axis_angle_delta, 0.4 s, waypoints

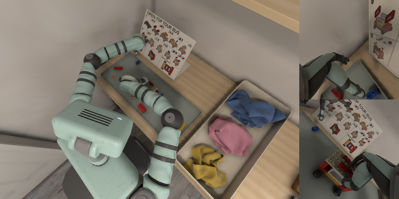R 472 205 114, 3 0 -100, 100 -2 3, 5, tips 15 26 90, 15 50 91, 5 38 53. L 610 487 83, 0 0 -100, 7 -100 0, 81, tips 13 10 103, 20 -89 104, 5 -89 105. Base. Camera 227 -146 897, 24 31 -92, 72 -69 -4

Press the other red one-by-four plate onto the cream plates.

right position: 0.1 -0.1 -0.7; rotation: 0.82 0.46 0.34 1.5; gripper: 0.0; thumb: 0.1 0.6 -0.3; index: 0.1 -0.7 -0.3; middle: 0.0 0.0 0.0
left position: 0.0 0.0 0.0; gripper: 5.1; thumb: 0.0 -2.0 0.1; index: 0.0 1.9 0.2; middle: 0.0 1.6 0.0
base: 0.0 0.0 0.0
